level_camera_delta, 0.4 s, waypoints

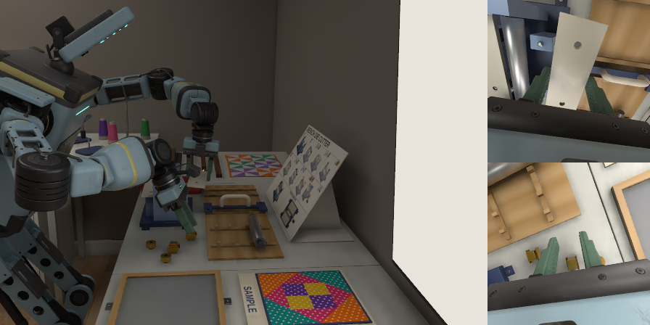R -128 470 1078, 44 90 -2, -6 0 -100, 33. L -137 430 1387, -9 100 1, 100 9 1, 55. Base. Camera 554, 1 26 96, 100 -2 0

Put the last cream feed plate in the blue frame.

R500500500 L485506488500488501490 B500500500
